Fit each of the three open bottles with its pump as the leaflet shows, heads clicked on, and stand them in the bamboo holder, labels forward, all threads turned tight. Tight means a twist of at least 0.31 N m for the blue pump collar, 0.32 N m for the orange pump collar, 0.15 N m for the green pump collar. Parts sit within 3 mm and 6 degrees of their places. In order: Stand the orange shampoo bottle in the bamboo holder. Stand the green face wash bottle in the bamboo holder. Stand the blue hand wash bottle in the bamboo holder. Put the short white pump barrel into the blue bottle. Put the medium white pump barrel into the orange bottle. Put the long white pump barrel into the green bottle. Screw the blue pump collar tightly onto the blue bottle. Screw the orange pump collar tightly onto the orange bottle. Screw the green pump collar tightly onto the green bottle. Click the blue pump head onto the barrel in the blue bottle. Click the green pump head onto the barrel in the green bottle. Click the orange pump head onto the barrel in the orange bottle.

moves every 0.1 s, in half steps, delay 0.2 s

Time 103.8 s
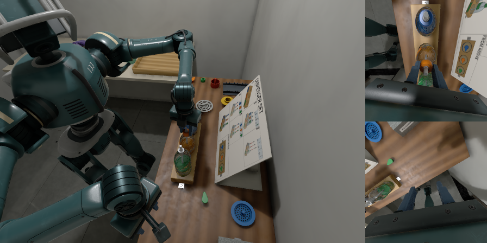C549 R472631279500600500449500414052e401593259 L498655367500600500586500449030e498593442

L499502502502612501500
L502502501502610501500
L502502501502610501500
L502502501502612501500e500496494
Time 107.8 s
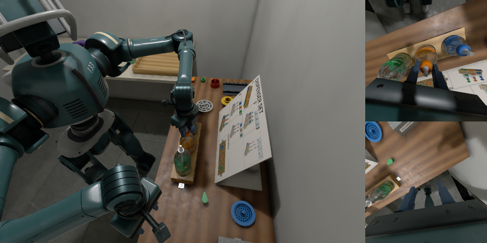C549 R472631279500600500449500414052e401593259 L498655367501600500567499574030e498593442

L500500500502542501500
L500500500500578500500
L500500500500596500500e499494502
L500500500502600501500
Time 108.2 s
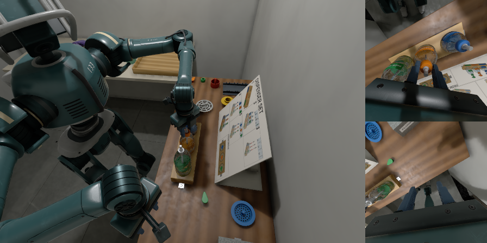C549 R472631279500600500449500414052e401593259 L498655367500600501581499558030e498593442

L500500500502602501500
L500500500500602500500
L500500500500602500500
L498500499500602500500
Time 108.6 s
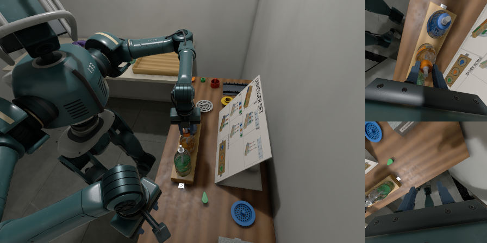C549 R472631279500600500449500414052e401593259 L498655367500600501599500486030e498593442

L498500501502602501500
L498500501502602499500e500492500
L498500501502602499500
L498500501502602501500
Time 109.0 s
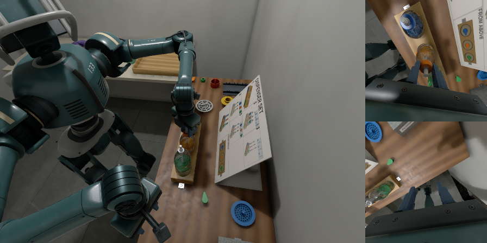C549 R472631279500600500449500414052e401593259 L498656367500600500561500420030e498594442

L499500502502604501500
L499500502502602501500
L499500502502592501500
L499500502502576501500
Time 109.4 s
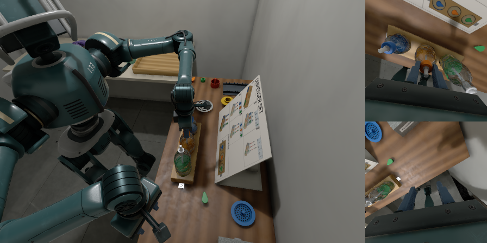C549 R472631279500600500449500414052e401593259 L498656367500600500487500401030e498593442

L499500502502546499500
L497500503502520501500
L499500502
hold
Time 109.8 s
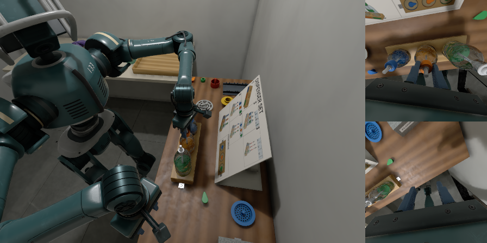C549 R472631279500600500449500414052e401593259 L498656367500600500445501416030e498594442

L499498502500502500500
L499492502500498500500
L499486502500490500500
L499484502500476500500e499486502
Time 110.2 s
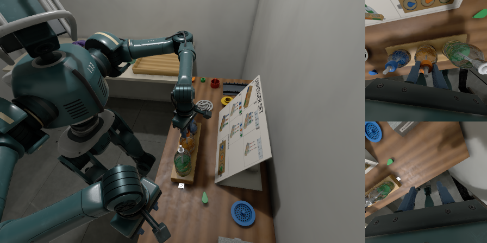C549 R472631279500600500449500414052e401593259 L498656367500600501445501416030e498594442

L499492502501466498500
L500504500501474498500
L501512498500488500522
hold
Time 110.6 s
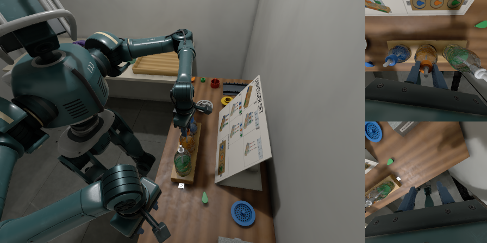C549 R472631279500600500449500414052e401593259 L498654368501600501461501408030e498592442

L500502500
hold
hold
hold
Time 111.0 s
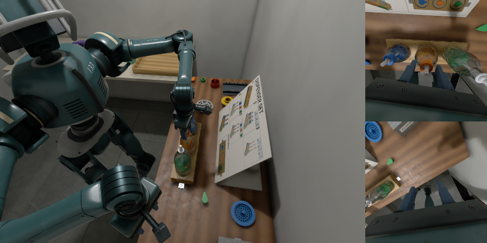C549 R472631279500600500449500414052e401593259 L498656367501600501463501407052e498593441

L500496500
L500476500
L500456500
L500444500
